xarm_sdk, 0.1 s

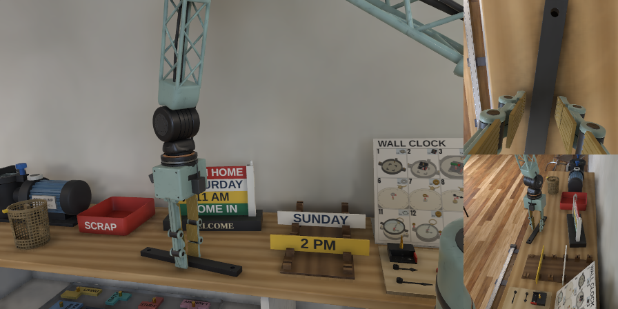R 648 -340 27, 0 0 -100, -19 -98 0, 46. Camera 258 482 463, 29 -94 -20, -96 -29 -5
arm.set_servo_cartesian([647.5, -340.4, 27.1, 179.9, 0.2, -11.1])
arm.set_gripper_position(222)

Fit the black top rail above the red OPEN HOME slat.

arm.set_servo_cartesian([647.6, -340.5, 27.2, 180.0, 0.1, -11.1])
arm.set_gripper_position(29)
